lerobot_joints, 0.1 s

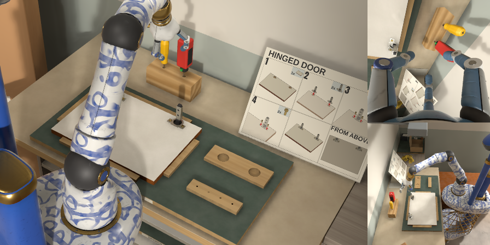R joints -9 26 19 87 -16 48 29, 602 210 269, 37 9 -93, 93 5 37, 67, tips 0 -41 147, 36 21 146, -36 21 147. Torso joints 576. Base. Camera -597 -817 1411, 57 46 -68, 65 -76 4
{"j1.pos": -8.6, "j2.pos": 25.6, "j3.pos": 19.1, "j4.pos": 87.0, "j5.pos": -16.2, "j6.pos": 47.7, "j7.pos": 29.5, "grip.pos": 47, "thumb_x.pos": 0.0, "thumb_y.pos": -40.8, "thumb_z.pos": 146.8, "index_x.pos": 36.1, "index_y.pos": 21.2, "index_z.pos": 146.1, "middle_x.pos": -35.5, "middle_y.pos": 20.8, "middle_z.pos": 146.8, "t1.pos": 575.9, "forward.pos": 0.0, "left.pos": 0.0, "turn_left.pos": 0.0}

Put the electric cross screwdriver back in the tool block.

{"j1.pos": -5.3, "j2.pos": 19.0, "j3.pos": 20.7, "j4.pos": 96.2, "j5.pos": -12.6, "j6.pos": 43.2, "j7.pos": 27.3, "grip.pos": 47, "thumb_x.pos": 0.0, "thumb_y.pos": -40.8, "thumb_z.pos": 146.9, "index_x.pos": 36.4, "index_y.pos": 21.3, "index_z.pos": 146.2, "middle_x.pos": -36.1, "middle_y.pos": 21.4, "middle_z.pos": 146.9, "t1.pos": 575.8, "forward.pos": 0.0, "left.pos": 0.0, "turn_left.pos": 0.0}
